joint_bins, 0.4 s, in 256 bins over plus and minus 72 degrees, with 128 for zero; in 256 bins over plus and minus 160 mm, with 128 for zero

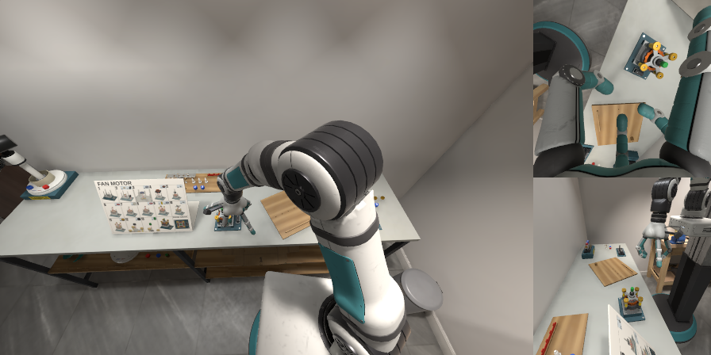R joints -48 26 115 2 32 64, 397 382 1097, 7 11 -99, 95 -31 3, 49, tips 0 -33 134, 113 -37 129, 19 26 134, -19 26 134, -109 -35 133. Torso joints 866. Base. Camera 18 199 1808, 64 8 -76, 12 -99 0

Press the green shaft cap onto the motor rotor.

done
